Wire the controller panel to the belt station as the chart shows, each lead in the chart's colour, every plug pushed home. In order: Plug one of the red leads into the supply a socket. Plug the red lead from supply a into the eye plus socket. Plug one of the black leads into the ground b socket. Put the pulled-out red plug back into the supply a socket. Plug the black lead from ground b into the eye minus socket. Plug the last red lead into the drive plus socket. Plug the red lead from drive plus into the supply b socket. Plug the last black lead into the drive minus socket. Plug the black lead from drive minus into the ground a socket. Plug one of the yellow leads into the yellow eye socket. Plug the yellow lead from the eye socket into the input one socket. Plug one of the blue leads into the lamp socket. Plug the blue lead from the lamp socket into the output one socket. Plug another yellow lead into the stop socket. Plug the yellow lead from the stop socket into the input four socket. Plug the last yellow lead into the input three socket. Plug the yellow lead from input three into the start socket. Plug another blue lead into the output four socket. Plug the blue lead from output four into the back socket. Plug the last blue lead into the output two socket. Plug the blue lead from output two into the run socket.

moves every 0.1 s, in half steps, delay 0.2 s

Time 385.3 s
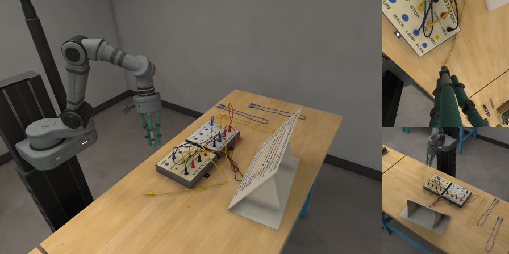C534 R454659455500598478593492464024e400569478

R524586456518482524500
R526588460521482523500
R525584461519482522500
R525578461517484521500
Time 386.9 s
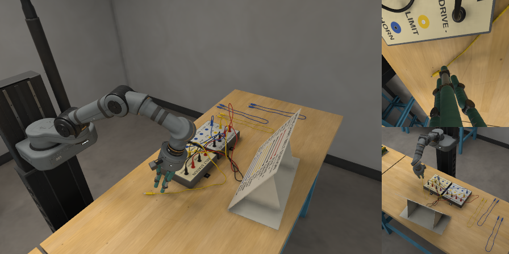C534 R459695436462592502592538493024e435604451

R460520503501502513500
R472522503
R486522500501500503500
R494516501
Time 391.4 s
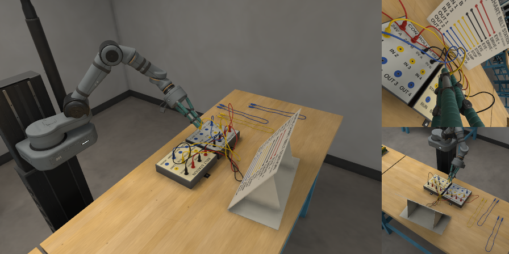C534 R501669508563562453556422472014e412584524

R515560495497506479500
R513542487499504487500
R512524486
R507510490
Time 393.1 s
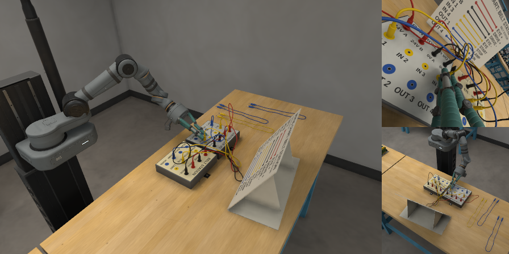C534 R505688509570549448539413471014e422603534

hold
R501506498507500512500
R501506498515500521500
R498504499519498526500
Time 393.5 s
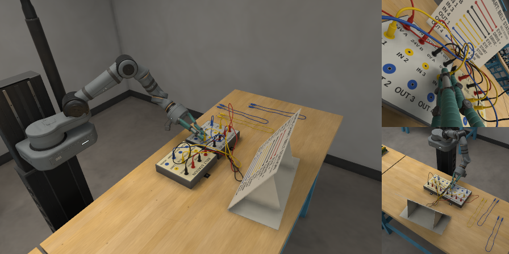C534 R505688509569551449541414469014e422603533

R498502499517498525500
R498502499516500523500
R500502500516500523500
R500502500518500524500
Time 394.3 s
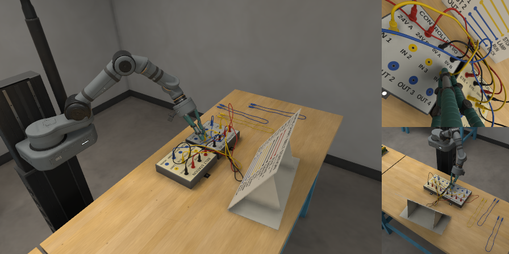C534 R505688509548580465565440452014e425595520

R498524503
R500524500
R501514498502500504500
R501506498
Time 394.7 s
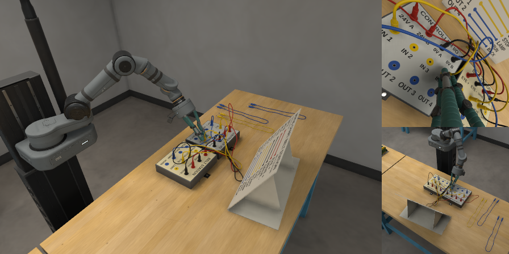C534 R505690509550578463563438453014e424595522

R498500499
R498496499501500503500
hold
hold
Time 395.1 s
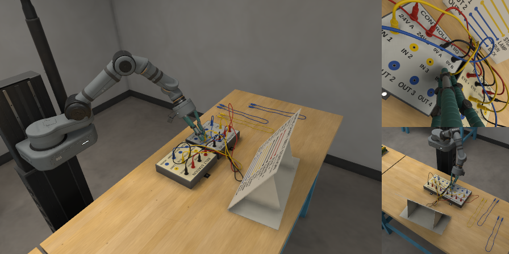C534 R505690509549580464564439453014e424595521

hold
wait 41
R498496499500500500510
hold
hold
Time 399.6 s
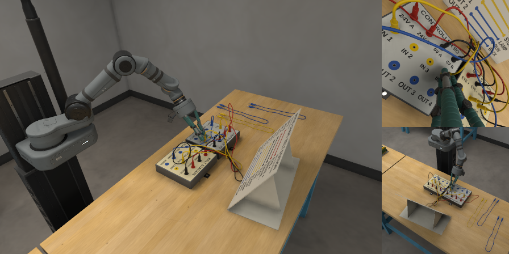C534 R505690509549580465564440453014e424595520

R499500502
hold
R498494503
R495486504
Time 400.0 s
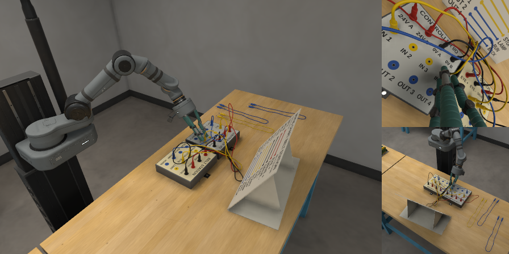C534 R505689509549580465564440452024e424594520

R491474506
R487462508
R485450512
R483440511501502503500
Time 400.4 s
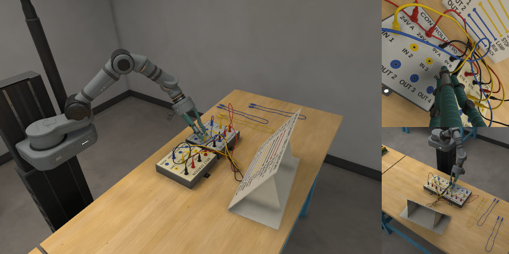C534 R503685510549580465564440453024e421591520

R485428509502500504500
R486416510503500507500
R485412509505502508500
R486416510506500509500
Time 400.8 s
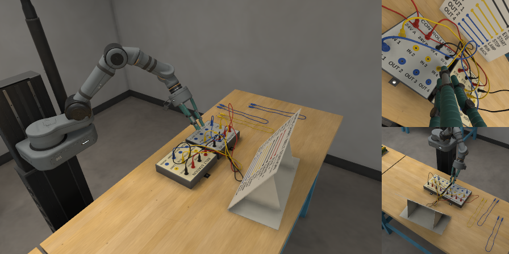C534 R500670513548581466565441452024e415584519

R491436506
R495458504502500504500
R498480503
hold
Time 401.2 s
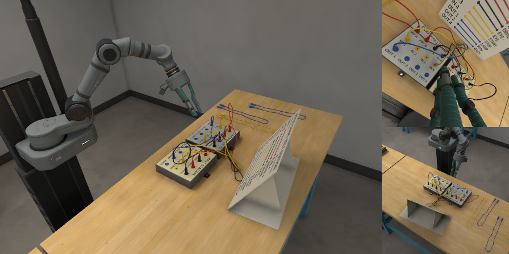C534 R497654515544584469568446450024e411580516

hold
R501500498
hold
hold
R501500498
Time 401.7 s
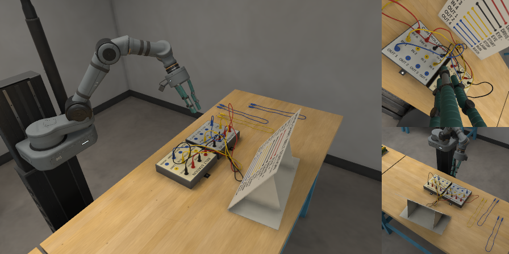C534 R497652515543585469568447450024e412580516

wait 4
R502498497499500502500
R501498491496496502500
R503498485493492503500
R503498478491490503500
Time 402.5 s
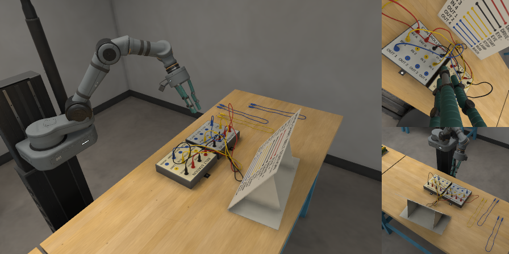C534 R498652514543585468569447451024e412580516

R504496472488486504500
R506496466484482506500
R506494458480480509500e505494474
R506492451477476509500e506494466
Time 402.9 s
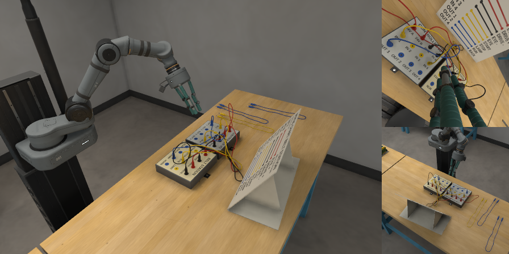C534 R498652509543583466575446462024e412580513

R506492444476474511500e502492463
R503490437475472512500e501492462
R502488435471468515500e498492458
R501488429467466517500e498494456
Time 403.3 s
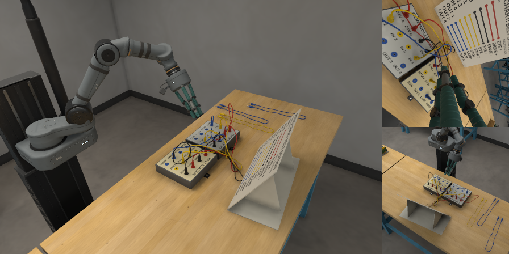C534 R499650499544581460583446483024e413578508

R498488422465464518500e496492452
R494486417464462519500e492490447
R492482416461460523500e488492445
R494482417464462522500e488492442
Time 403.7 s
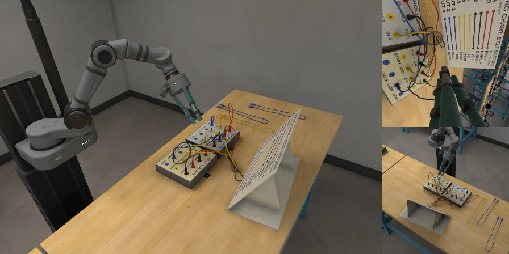C534 R499648484546576453589457517024e412577498

R505486422473468511500e485494438
R522494438491476496500e485496435
R539504459513486480500e486500434
R549510480533494467500e486502434
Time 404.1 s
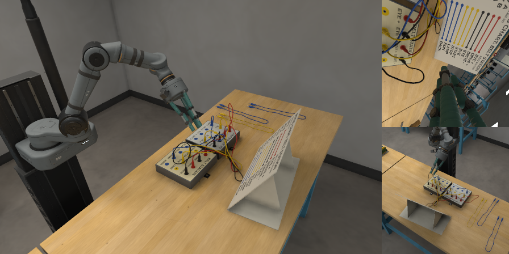C534 R499644464551569448582478552024e408575481

R545512496546496466500e483502434
R535510509554496468500e478502435
R520508518562496471500e473502435
R507506526566496476500e468502436
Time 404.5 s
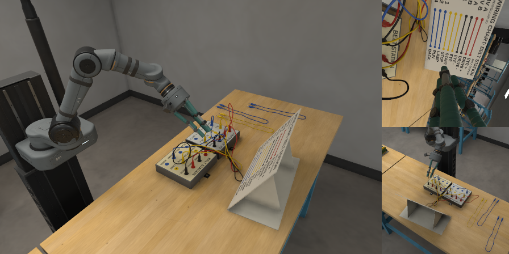C534 R509646460569565468571448547024e405575468

R498498529567496482500
R494482527565492485500
R497462522559488486500
R497450512553486489500e478496453
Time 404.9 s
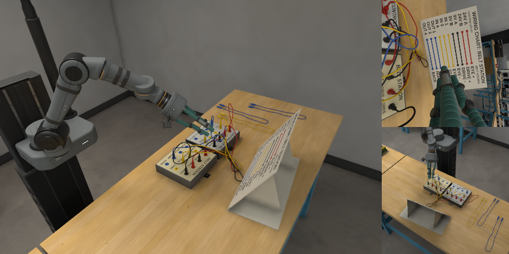C534 R510647464579561495561423522024e400576458

R492450505545484493500e480500454
R477460495537482502500e483500456
R465472484530482510500e487500458
R449490476526482519500e486498460
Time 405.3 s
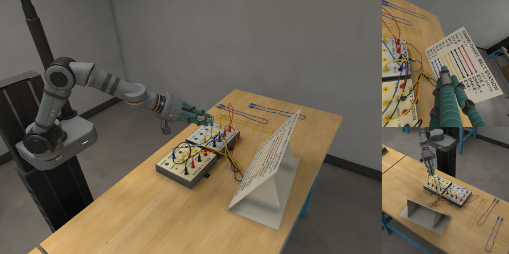C534 R509637468583551524553415496024e394576448

R435508467520486528500e485500461
R422520454515490536500e484500463
R410532444509494542500e484500466
R403542432505500547500e483500467
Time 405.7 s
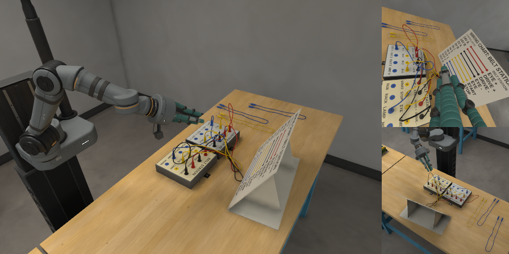C534 R496635462570556545567427487024e389575437

R398546422502504549500e485500469
R389544414498508551500e485500471
R386542407493514551500e483500475
R386538404491518551500e484500477
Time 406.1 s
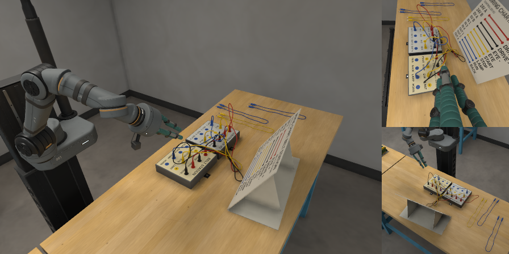C534 R474644446548575546587453485024e384575431

R384530403489520550500e485500479
R384524403486520548500e487500480
R389516406483522544500e488500482
R395510412483524541500e488500485
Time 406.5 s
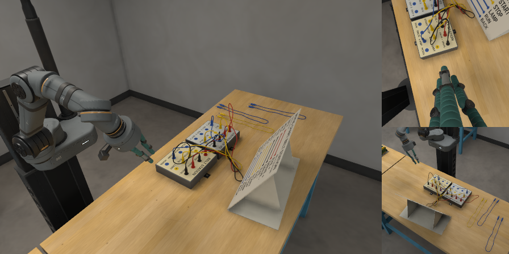C534 R448651426523591536596486475024e379574426

R401504421483524537500e490500486
R411498428485522533500e492500487
R420494436485520531500e495500490
R431494448485518526500e495500492
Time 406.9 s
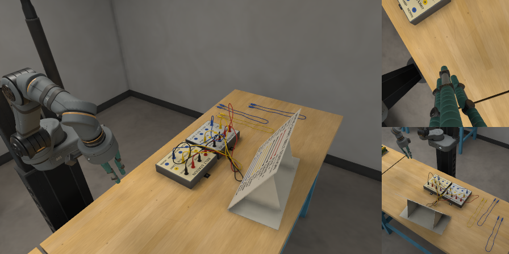C534 R428653410503597524592506461024e376574424

R445494460489514521500
R457492467490512515500
R469494475492508512500
R480496487496504507500
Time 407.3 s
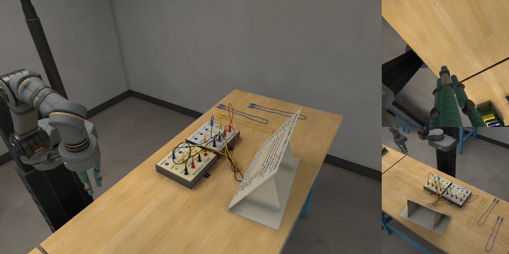C534 R411651397486598515583520448024e374574421

R493500496498502503500
hold
hold
hold
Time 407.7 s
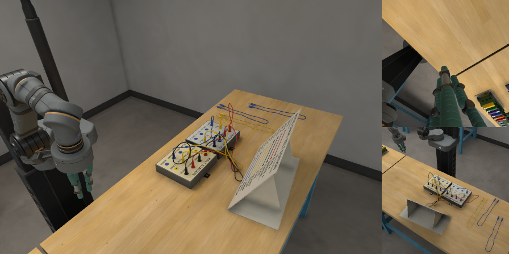C534 R407651395482598512580521444024e374574421

hold
hold
hold
R499500502
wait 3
